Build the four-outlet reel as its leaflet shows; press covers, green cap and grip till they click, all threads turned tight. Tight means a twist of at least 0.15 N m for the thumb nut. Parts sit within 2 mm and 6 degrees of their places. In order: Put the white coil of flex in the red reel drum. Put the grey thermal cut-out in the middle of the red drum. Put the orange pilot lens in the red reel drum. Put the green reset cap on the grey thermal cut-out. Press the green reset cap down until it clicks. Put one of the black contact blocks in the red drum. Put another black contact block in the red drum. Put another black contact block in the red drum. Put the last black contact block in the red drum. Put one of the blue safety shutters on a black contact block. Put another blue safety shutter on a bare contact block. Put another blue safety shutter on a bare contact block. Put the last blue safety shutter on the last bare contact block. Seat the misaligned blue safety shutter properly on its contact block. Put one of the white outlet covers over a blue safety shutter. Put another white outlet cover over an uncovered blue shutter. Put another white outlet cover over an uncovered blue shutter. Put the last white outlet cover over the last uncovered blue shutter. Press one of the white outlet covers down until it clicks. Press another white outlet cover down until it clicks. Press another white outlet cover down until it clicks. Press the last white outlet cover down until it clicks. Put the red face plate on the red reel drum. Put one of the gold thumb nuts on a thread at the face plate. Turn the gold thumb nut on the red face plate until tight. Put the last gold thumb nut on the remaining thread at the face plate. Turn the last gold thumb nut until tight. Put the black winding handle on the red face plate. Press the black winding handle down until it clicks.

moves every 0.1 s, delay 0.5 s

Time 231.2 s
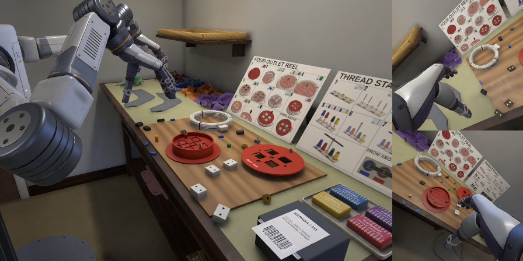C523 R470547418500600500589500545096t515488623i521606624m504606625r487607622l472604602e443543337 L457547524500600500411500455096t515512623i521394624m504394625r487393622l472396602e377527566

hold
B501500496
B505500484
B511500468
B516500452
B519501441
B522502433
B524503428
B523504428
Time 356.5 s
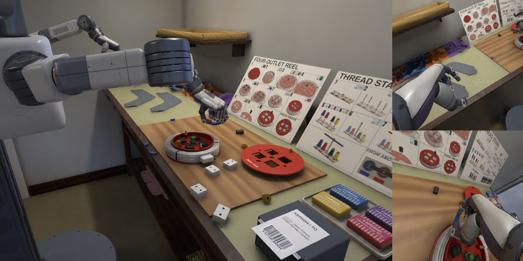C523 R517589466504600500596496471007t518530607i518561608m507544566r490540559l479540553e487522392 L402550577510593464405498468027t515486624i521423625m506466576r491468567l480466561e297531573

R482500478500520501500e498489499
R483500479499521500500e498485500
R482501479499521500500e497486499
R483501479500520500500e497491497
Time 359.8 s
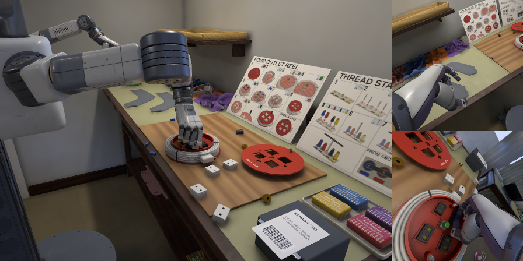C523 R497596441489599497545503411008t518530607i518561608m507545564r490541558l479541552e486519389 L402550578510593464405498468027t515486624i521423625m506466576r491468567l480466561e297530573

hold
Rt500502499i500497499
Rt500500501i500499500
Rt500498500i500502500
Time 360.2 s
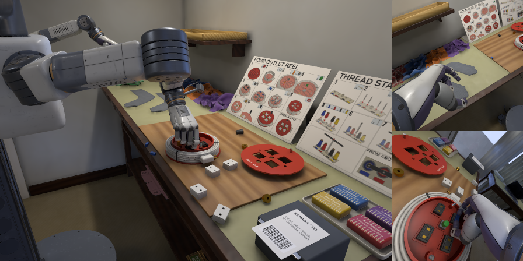C523 R496597441502600497545496411008t518531607i518561608m507545564r490541558l479541552e486519390 L402550578510593464405498468027t515486624i521423625m506466576r491468567l480466561e297530573

Rt500495502i500504500
Rt500495501
Rt500497500i500503500
Rt500497500
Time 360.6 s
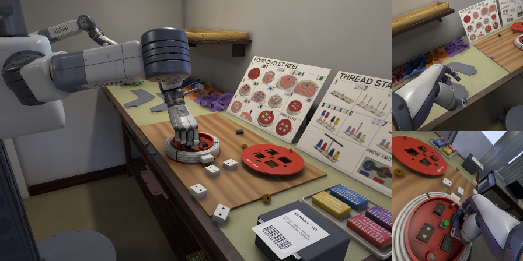C523 R496597441502600497545496411008t518531607i518561609m507545564r490541558l479541552e486519390 L402550578510593464405498468027t515486624i521423625m506466576r491468567l480466561e297530573

hold
R500496500t500501499m500499503r500500502l500499502
R500487500i500500499m500499506
R499480504500498500500m500499507r500499506l500499505
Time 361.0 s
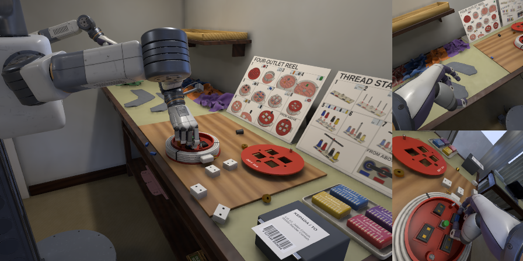C523 R496597441502600497545496411013t518527607i518565609m507545564r490541558l479541552e486519390 L402550578510593464405498468027t515486624i521423625m506466576r491468567l480466561e297530573

R498478512500494500500m500500506l500499504
R496483521500489500500t500501500m500500504r500499504l500499504e499487514
R494490530500484500500r500500502
R493497534500480500500r500500502l500500502
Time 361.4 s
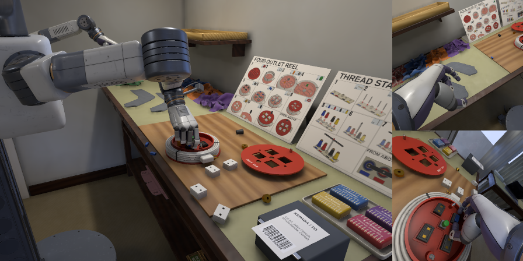C523 R496595441502600497545497411013t518527607i518566608m507544567r490541559l479540554e486518390 L402550578510593464405498468027t515486624i521423625m506466576r491468567l480466561e297530573

R492499537500479500500l501500501
R493501536500480500500
R493500537500480500500m500500501
R493500537500479500500e499495525
